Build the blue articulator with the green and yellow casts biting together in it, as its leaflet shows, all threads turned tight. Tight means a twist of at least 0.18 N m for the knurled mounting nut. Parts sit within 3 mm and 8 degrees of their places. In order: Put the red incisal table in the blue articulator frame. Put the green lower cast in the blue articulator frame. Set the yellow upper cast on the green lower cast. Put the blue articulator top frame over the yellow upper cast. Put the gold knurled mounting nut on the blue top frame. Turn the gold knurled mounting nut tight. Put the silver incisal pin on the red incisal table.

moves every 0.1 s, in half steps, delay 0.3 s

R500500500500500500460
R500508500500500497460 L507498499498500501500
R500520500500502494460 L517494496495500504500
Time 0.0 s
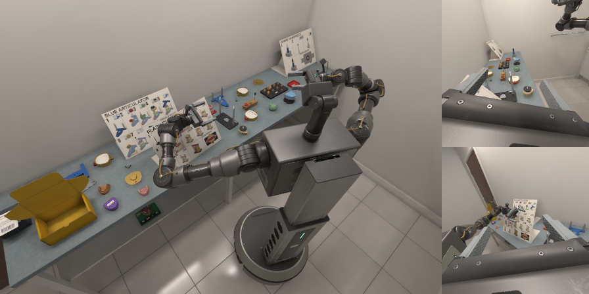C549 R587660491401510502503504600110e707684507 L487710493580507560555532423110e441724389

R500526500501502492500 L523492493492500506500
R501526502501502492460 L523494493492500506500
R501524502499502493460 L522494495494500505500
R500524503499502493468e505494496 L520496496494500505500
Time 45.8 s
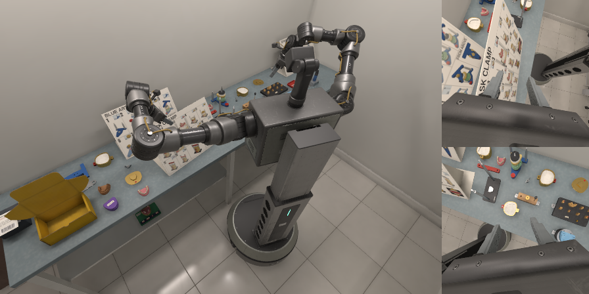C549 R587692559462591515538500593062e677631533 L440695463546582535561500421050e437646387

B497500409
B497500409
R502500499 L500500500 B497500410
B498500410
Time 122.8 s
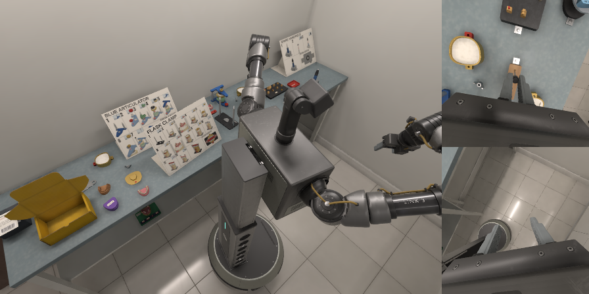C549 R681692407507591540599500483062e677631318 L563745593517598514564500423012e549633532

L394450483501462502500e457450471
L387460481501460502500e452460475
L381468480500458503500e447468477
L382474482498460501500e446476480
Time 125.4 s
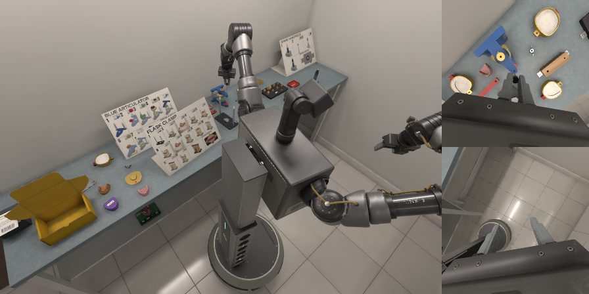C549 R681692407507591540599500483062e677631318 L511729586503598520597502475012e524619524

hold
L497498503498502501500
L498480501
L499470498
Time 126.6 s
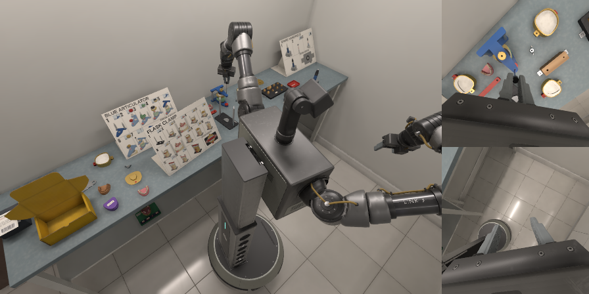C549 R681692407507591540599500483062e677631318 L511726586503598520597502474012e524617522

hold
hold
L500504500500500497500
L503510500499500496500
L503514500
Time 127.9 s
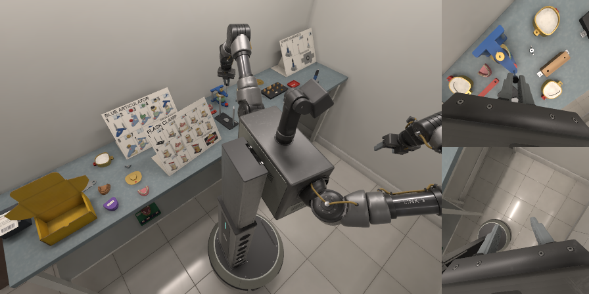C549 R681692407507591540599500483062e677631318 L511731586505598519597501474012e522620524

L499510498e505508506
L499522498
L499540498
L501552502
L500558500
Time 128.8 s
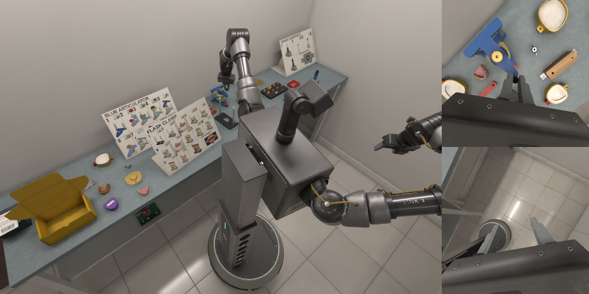C549 R681692407507591540599500483062e676631318 L511744586505598519597500474012e521629529

L500516500500500500513
L500510500
hold
hold
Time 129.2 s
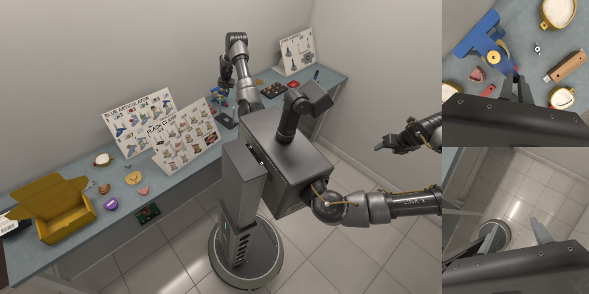C549 R681692407507591540599500483062e676631318 L511750586505598519597500474012e520633531

hold
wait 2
L500490500
L500482500
L502470499
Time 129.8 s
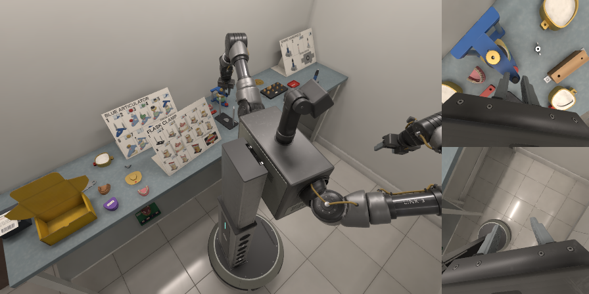C549 R681692407507591540599500483062e677631318 L511750586505598519597500474025e520633531

L500462497500500500525
L497448490
L492438481e512452474
L492430472
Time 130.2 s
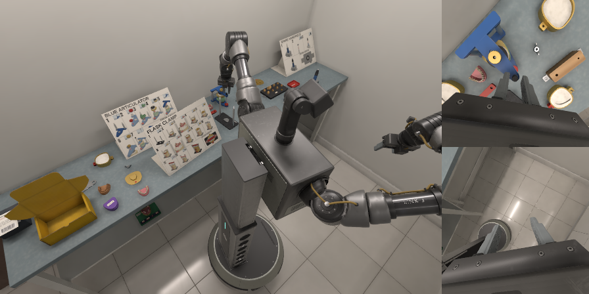C549 R681692407507591540599500483062e677631318 L511745586505598519597500474025e521630530

L491430468
L495446473
L496468480
L498486491
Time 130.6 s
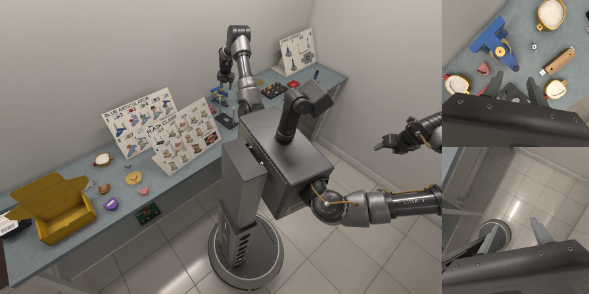C549 R681692407507591540599500483062e677631318 L510732581505598519597500474050e523619523

L497494497
hold
hold
hold
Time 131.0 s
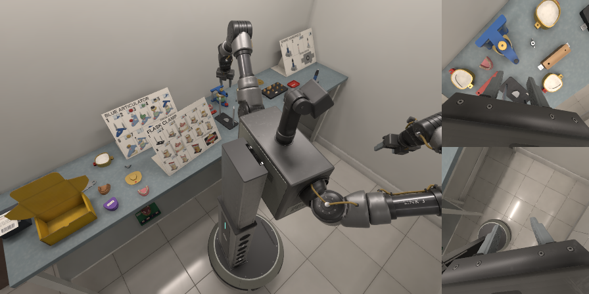C549 R681692407507591540599500483062e677631318 L509728579505598519597500474050e523615520

hold
hold
hold
hold
hold
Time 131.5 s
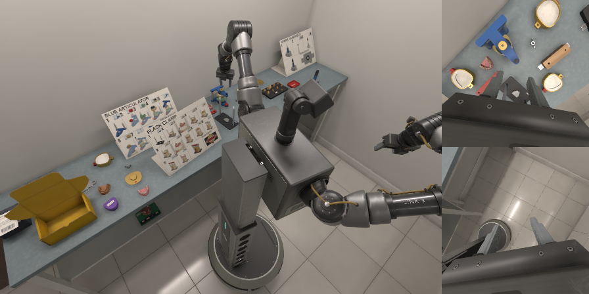C549 R681692407507591540599500483062e677631318 L509727579505598519597500474050e523615520

hold
hold
hold
hold
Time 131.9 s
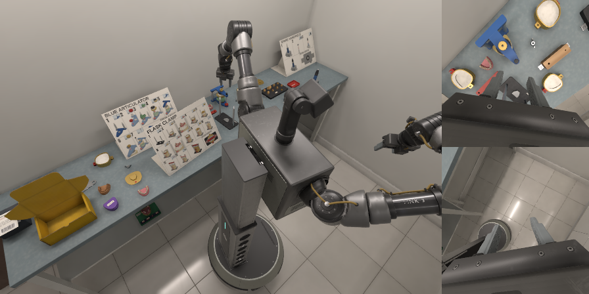C549 R681692407507591540599500483062e677631318 L509728579505598519597500474050e523615520

hold
hold
hold
hold
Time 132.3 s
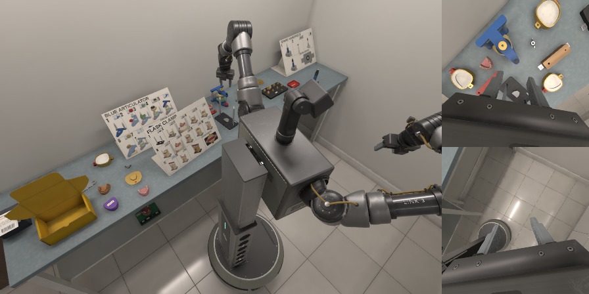C549 R681692407507591540599500483062e677631318 L509727579505598519597500474050e523615520

done
